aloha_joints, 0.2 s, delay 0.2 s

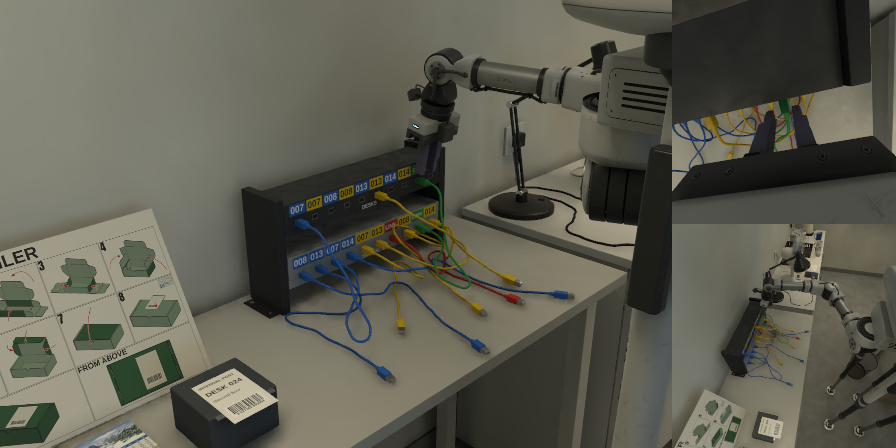R joints 66 94 -86 82 -90 83 -164, 818 -250 981, 21 0 -98, 1 -100 0, 24. Torso joints 665. Camera -183 848 1457, 71 -60 -38, -65 -76 -3
[1.156, 1.634, -1.502, 1.432, -1.577, 1.444, -2.868, 0.22, 0.665]

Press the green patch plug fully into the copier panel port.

[1.145, 1.587, -1.510, 1.419, -1.623, 1.431, -2.872, 0.22, 0.668]
